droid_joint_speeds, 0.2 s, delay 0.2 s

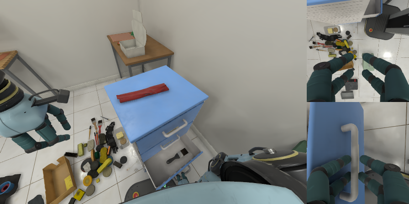R joints 13 21 -125 62 -18 -71 -57, 144 -242 441, 52 -28 -81, -85 -27 -45, 15, tips 19 -20 130, 19 11 130, -19 7 129, -19 -17 130. L joints 116 64 -81 132 -59 105 -97, 308 201 1081, 0 0 -100, -98 -18 0, 16, tips 19 16 131, 19 -16 131, -19 -16 131, -19 16 131. Torso joints 651. Base. Head -15 49. Camera 127 -20 1348, 64 -17 -75, -26 -97 0

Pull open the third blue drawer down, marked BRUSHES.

[0.11, 0.28, -0.03, 0.61, -0.06, -0.30, -0.10, 0.89, 0.000, 0.000, 0.000, 0.000, 0.000, 0.000, 0.000, 0.000, 0.000, 0.000, 0.000, 0.000, 0.00, 0.00, 0.00, 0.00, 0.00, 0.00, 0.00, 0.86, 0.000, 0.000, 0.000, 0.000, 0.000, 0.000, 0.000, 0.000, 0.000, 0.000, 0.000, 0.000, 0.000, 0.000, 0.000, 0.00, 0.00, 0.00]
